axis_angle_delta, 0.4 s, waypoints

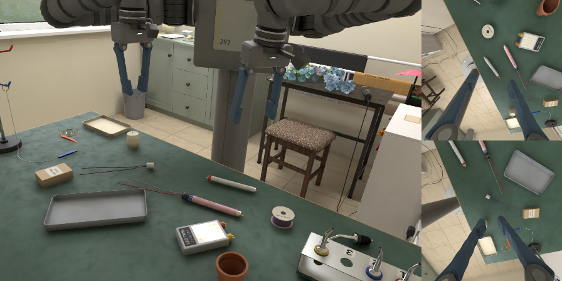R 419 -257 236, 0 0 -100, 83 -56 0, 30. L 513 55 234, -11 -6 -99, 52 -86 -1, 80. Camera 1206 18 491, -90 -7 -44, -12 99 7

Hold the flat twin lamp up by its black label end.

right position: 0.0 0.0 0.0; rotation: 0.00 0.00 -1.00 54.3
left position: 5.2 -2.6 -2.2; rotation: -0.11 0.08 0.99 19.6
